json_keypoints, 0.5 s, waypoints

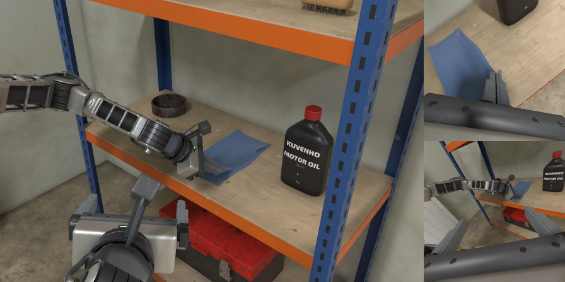R 421 -48 851, 1 96 -28, 99 -4 -12, 110. L 567 364 613, 68 29 -68, 0 -92 -39, 0. Camera 491 -479 1220, 7 85 -52, 100 -8 0
{"right": {"points": [419.6, -163.0, 884.8, 356.3, -45.0, 858.6, 485.2, -50.8, 843.1]}, "left": {"points": [485.5, 329.7, 694.6, 566.8, 354.9, 609.5, 566.8, 373.6, 617.4]}}

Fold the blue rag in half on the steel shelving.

{"right": {"points": [419.8, -163.0, 884.4, 356.4, -45.1, 858.2, 485.3, -50.8, 842.7]}, "left": {"points": [485.2, 327.0, 677.9, 567.0, 350.8, 592.8, 567.8, 369.9, 601.5]}}
